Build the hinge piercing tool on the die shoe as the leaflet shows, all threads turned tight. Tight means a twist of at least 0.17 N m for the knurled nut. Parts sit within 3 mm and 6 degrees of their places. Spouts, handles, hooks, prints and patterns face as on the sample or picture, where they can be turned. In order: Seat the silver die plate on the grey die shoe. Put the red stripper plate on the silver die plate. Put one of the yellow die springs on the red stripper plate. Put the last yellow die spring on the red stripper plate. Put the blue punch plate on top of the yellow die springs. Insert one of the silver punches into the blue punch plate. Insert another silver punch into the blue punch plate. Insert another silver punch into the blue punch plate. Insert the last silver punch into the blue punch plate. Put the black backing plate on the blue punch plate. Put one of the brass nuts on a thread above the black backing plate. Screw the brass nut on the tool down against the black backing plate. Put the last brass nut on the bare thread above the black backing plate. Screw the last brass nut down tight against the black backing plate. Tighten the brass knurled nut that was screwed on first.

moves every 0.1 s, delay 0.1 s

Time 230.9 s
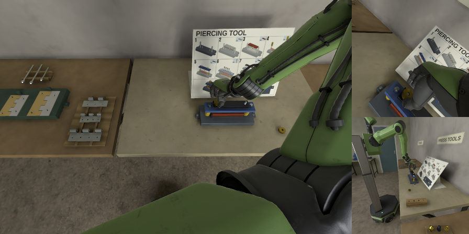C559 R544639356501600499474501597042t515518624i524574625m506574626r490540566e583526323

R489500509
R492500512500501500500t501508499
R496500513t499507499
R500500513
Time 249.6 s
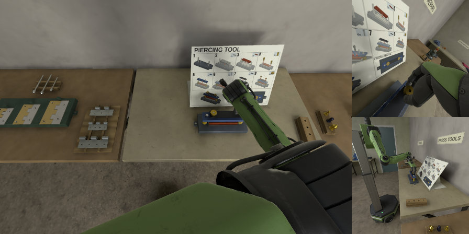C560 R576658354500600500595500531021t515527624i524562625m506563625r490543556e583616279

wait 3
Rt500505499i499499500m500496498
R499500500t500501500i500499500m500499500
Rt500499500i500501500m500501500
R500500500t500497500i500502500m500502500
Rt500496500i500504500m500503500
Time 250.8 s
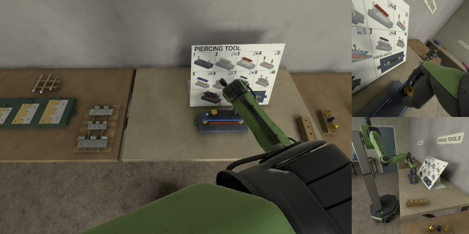C560 R576658354500600500595500531036t515520625i524572625m506573626r490541559e583616279

Rr500500505
R505498501500501499500r500500504
R509497503500502498500
R508498507
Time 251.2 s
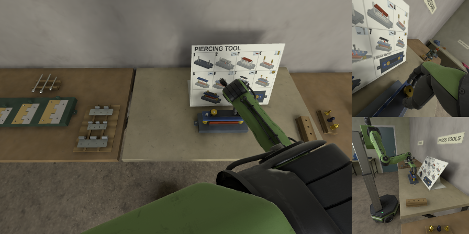C560 R577658354501600500595499530040t515519625i524574625m506575626r490540565e584615279

R504499510500500500500
R504500511t501504500
R506500510
R510500507500501499500t501507499
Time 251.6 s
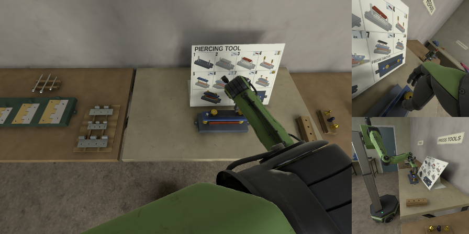C560 R579657358502600500596498530044t514515625i524574625m506575626r490540566e584615282

R512500504500501498500t501507499
R513500500500501498500t499508499
R512500496500501497500t498506499
R511500492500501497500t497504499
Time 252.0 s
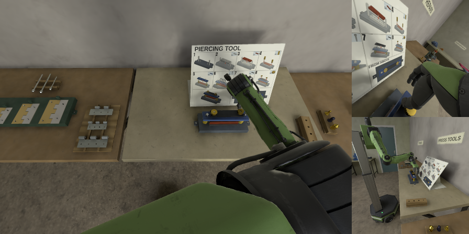C560 R583657360504600500596496528039t518520624i524574625m506575626r490540566e584613283

R508499489500501497500
R504499488t496500500
R500500487t496498501
R496500488t496496501
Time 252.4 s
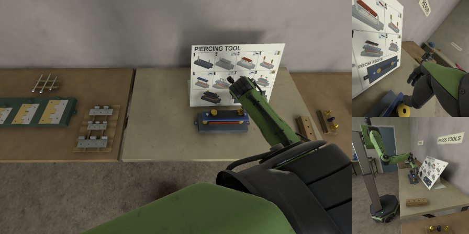C560 R587657357508600500596493527034t516525623i524574625m506575626r490540566e587612281

R494500489t498494501
R491500492500499501500t498492501
R489501496500499502500t500491501
R487501500500499503500t501492501
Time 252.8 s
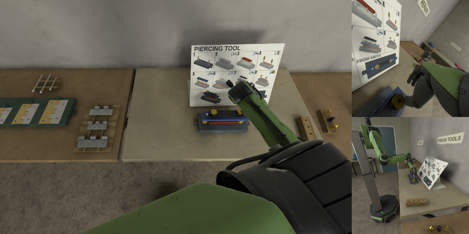C560 R585657352507600500596493527035t512524624i524574625m506575626r490540566e588613278

R488500504500499503500t503493501
R490500508500499503500t504496500
R493501510500499502500t504499500
R496500512500499502500t504501500
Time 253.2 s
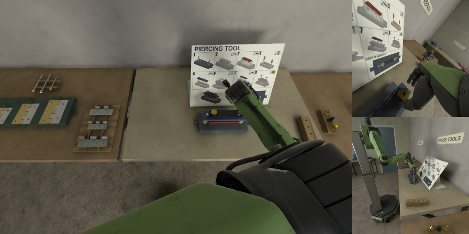C560 R580657353504600500596496529044t512515625i524574625m506575626r490540566e586614278

R499500512t502503500
R503500511t501504500
R506500510t501505500
R509500507500501499500t500505499
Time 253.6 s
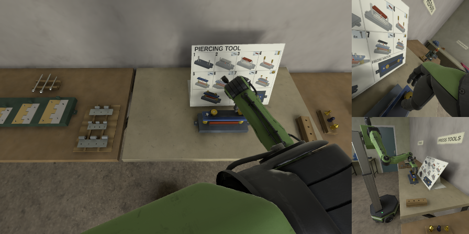C560 R579658358502600500595498530044t516515625i524574625m506575626r490540566e583615282

R512500504500501498500t499506499
R512499500500501498500
R512499496500501497500
R510499492500501497500t497503500
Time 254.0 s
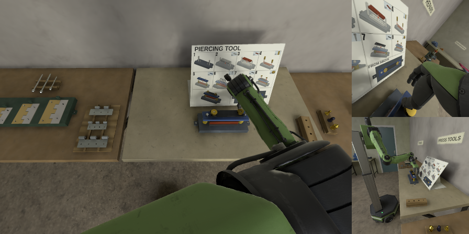C560 R583657360504600500596496528040t518519624i524574625m506575626r490540566e584613283

R507500489500501498500t496502500
R504500487500501498500t495500500
R500500487
R496500487t495495500
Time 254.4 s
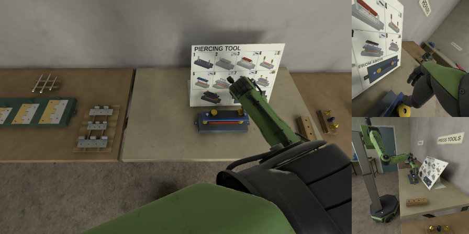C560 R587657357507600500596493526034t517525624i524574625m506575626r490540566e587612281

R493500489501499500500t496493501
R490500492500499501500t498492501
R488500496500499502500t500491501
R487501500500499503500
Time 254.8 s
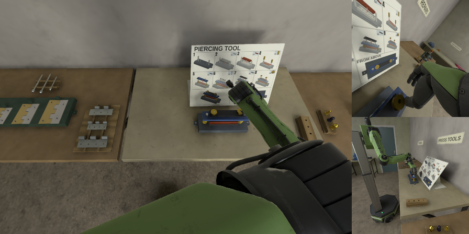C560 R585657352507600500596493527036t511523624i524574625m506575626r490540566e588613278

R488501504500498503500t503494501
R489500508500499503500t504496501
R492500510500499503500t505498500
R496500512t505501500
